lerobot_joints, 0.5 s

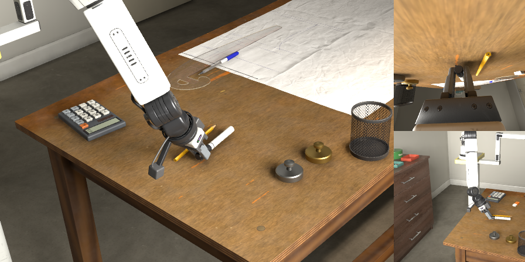R joints -24 71 83 65 36 -133, 536 298 22, -10 54 -84, -98 -18 0, 15. Camera 1405 -488 777, -64 57 -51, 70 71 -8
{"j1.pos": -23.8, "j2.pos": 71.1, "j3.pos": 82.7, "j4.pos": 64.5, "j5.pos": 36.1, "j6.pos": -133.5, "grip.pos": 22}

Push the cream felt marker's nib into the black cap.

{"j1.pos": -23.8, "j2.pos": 72.0, "j3.pos": 82.1, "j4.pos": 64.8, "j5.pos": 36.0, "j6.pos": -133.8, "grip.pos": 47}
